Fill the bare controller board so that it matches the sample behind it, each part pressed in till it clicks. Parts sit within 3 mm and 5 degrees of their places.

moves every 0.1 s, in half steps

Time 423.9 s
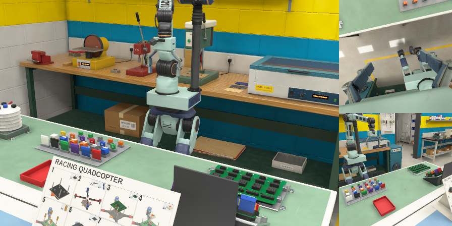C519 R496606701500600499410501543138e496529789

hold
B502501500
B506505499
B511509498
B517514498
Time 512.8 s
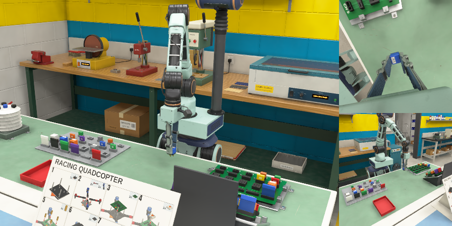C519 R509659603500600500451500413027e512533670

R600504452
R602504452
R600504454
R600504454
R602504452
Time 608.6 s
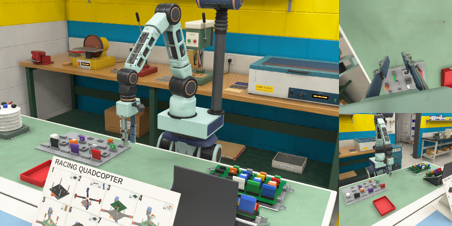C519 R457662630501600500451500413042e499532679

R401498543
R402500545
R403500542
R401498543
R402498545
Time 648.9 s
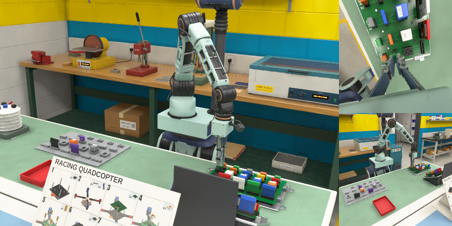C519 R555670596500600500451500413007e524540653

R500518500
R500520500
R498526501
R498528501
R498526501
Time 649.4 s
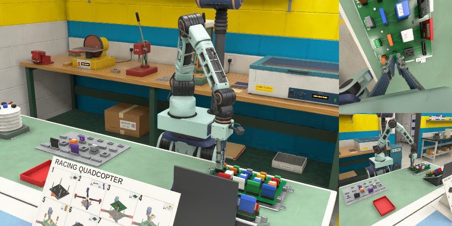C519 R555673596500600499451499413007e524541650

R498518501
R498510501
R498500501
hold
R498498501
hold
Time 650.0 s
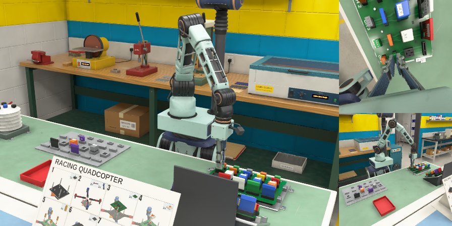C519 R555673596501600500451500413007e524541651

hold
R498498501501500502516
hold
hold
R502500499
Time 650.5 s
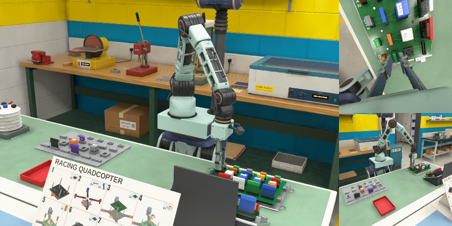C519 R555673596500600500451500413023e524541651

hold
hold
R500490500
R498470501
R479458508
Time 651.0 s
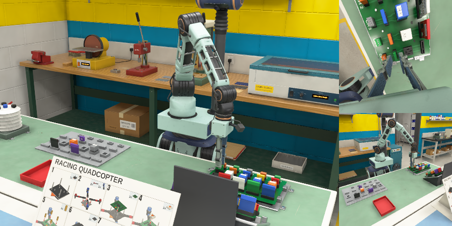C519 R555669596500600500451500413023e524540653

R449460517
R420470525
R404484529
R399494531
R397498534
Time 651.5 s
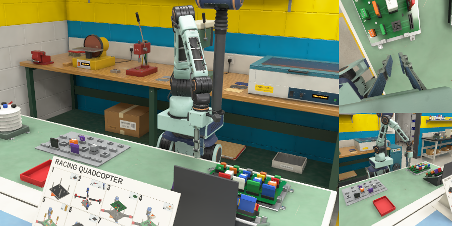C519 R531663604500600499451500413023e516534666

R395500535500500500519
R394500535
R398498536503500501500
R396498536
R396500536
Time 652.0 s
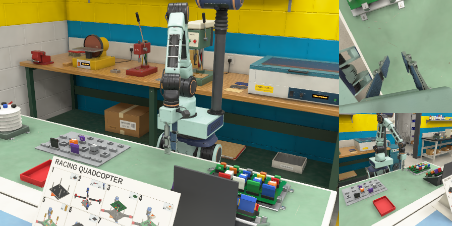C519 R502663614501600500451500413042e511531675

R397500538
R397498538
R397498538
R397498538
R399500538
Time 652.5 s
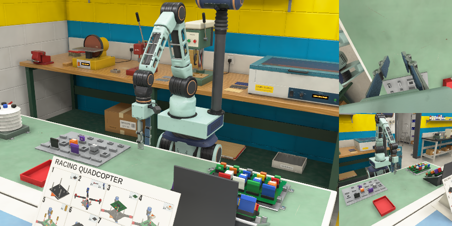C519 R473662625500600500451500413042e505531679

R399500539
R398498540
R398498542
R398500542
R398498542
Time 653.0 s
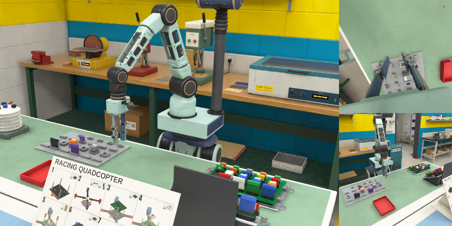C519 R445662636500600500451500413042e496533679

R399498544500500500500
R401498543e457518494
R399500544
R401500543
R400498548
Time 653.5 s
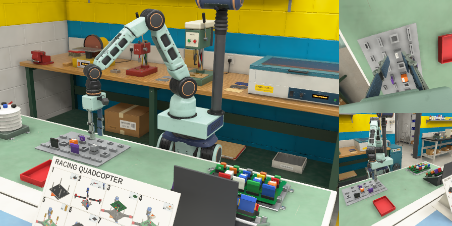C519 R418662648501600500452500413042e482538679

R400498548
R400502548
R407508543
R417514539
R438520529
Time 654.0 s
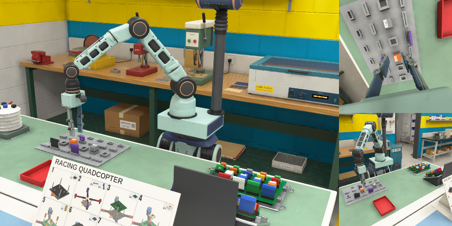C519 R393664661501600500452501413042e466548681

R468524516
R489520506
R498508501
R500502500
hold
hold
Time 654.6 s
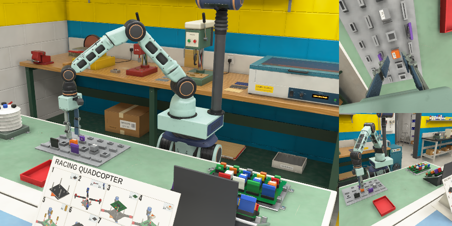C519 R390667662500600500451500413042e462551681

R499516498
R499532498
R499538498
R500534500
R500524500
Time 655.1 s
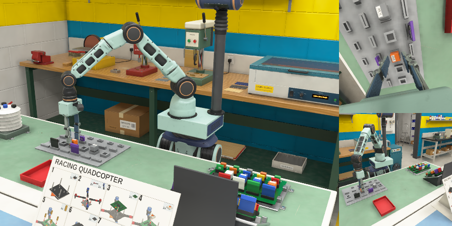C519 R390674662500600500452500413042e459554680

R500516500
hold
R500502500
R500500500498500501460
R500500500498500501460
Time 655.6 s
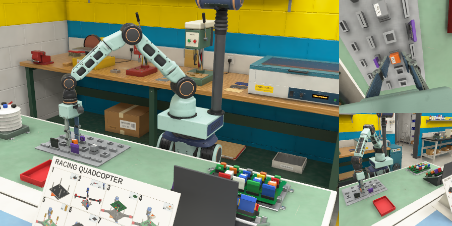C519 R390677662500600500452500413042e458554680

R500500500500500500460
R500500500500500500465
R500500500
hold
hold
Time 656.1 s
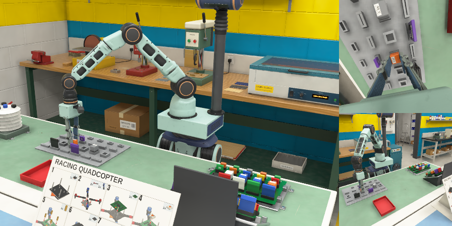C519 R390677662500600500452499413027e458554680

hold
R500478500
R504456499
R518436491
R538434482
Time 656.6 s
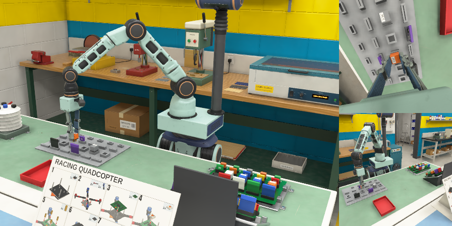C519 R393666660499600499452499413027e463550681

R567450469502500499500
R591474458
R600490452
R600498452
R602502454
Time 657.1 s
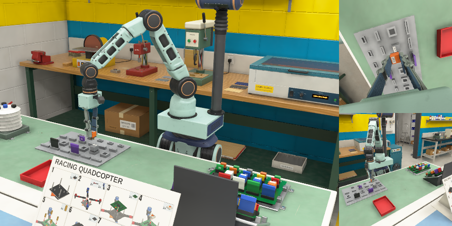C519 R418661648499600500451499413027e480539680

R602502454
R600502452
R600502452
R602500452
R602500452
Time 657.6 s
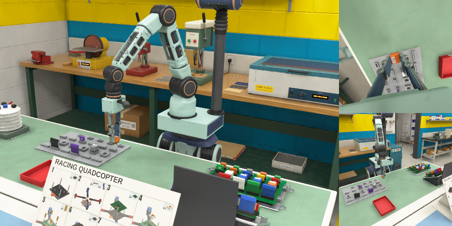C519 R446661635499600500451499413027e494534679

R602502452
R600502454
R600502454
R600500452
R600500452
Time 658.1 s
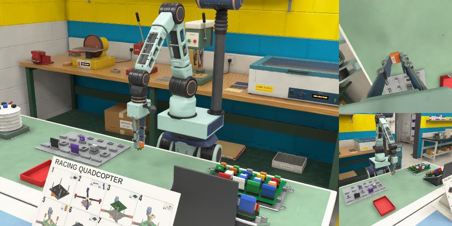C519 R474662622499600500451500413027e504532678

R600502452
R600502452500502500500
R600502452
R602500452
R602500452
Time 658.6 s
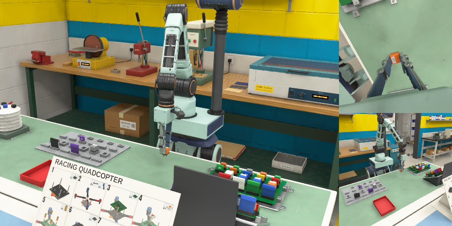C519 R502662609499600500451500413027e509532673

R600502452
R602502452
R602502452e525512459
R600502452
R602502452
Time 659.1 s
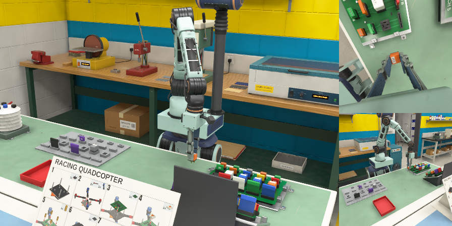C519 R530663595499600501451500413027e515535662

R598504453
R589512458
R577518465
R549524476
R521524488
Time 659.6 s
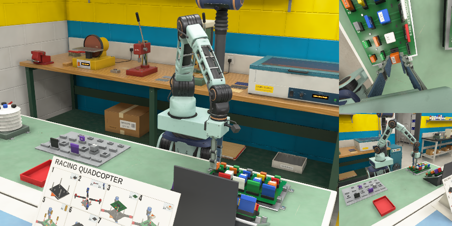C519 R549668586499600501451500413027e522542649

R505514496
R501504502
hold
hold
R499504498
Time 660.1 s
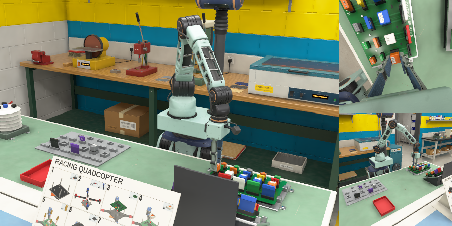C519 R549669586500600500451500413027e523543649

R499510498
R499512498
R500512500
R500516500
R500520500
